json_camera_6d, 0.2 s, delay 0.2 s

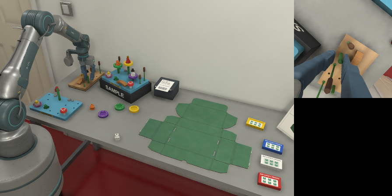R -374 -125 1654, 1 82 57, -98 -10 15, 23. Base. Camera 901, -1 -82 -57
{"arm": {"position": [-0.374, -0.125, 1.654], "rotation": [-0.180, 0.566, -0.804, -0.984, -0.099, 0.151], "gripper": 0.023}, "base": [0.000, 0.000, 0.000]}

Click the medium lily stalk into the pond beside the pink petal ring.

{"arm": {"position": [-0.374, -0.124, 1.654], "rotation": [-0.180, 0.567, -0.804, -0.984, -0.099, 0.151], "gripper": 0.000}, "base": [0.000, 0.000, 0.000]}
